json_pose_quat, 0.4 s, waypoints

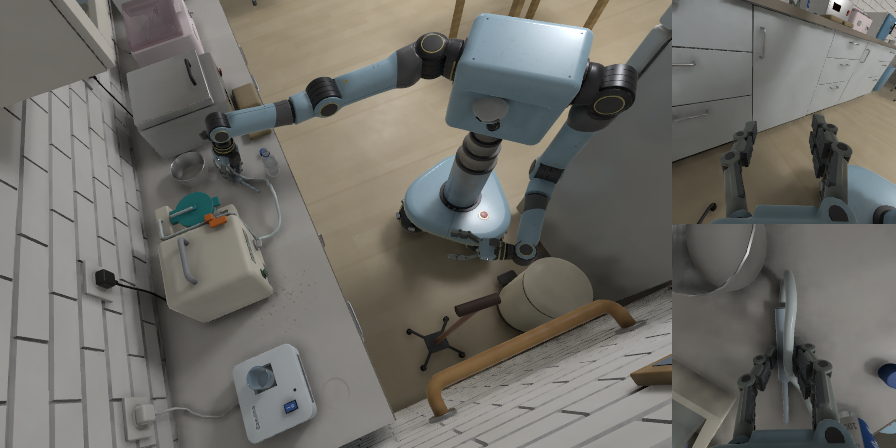R 541 -764 815, 11 -17 -98, -97 20 -14, 17. L 432 3 601, 13 -97 -18, -98 -16 12, 68. Camera 983 -83 1762, -37 -26 -89, -39 92 -10
{"right": {"position": [0.541, -0.764, 0.815], "rotation": [0.010, 0.627, -0.773, 0.099], "gripper": 0.017}, "left": {"position": [0.432, 0.003, 0.601], "rotation": [0.451, 0.609, -0.468, 0.454], "gripper": 0.068}}

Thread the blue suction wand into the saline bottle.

{"right": {"position": [0.542, -0.762, 0.848], "rotation": [-0.045, 0.615, -0.769, 0.168], "gripper": 0.000}, "left": {"position": [0.433, 0.003, 0.600]}}
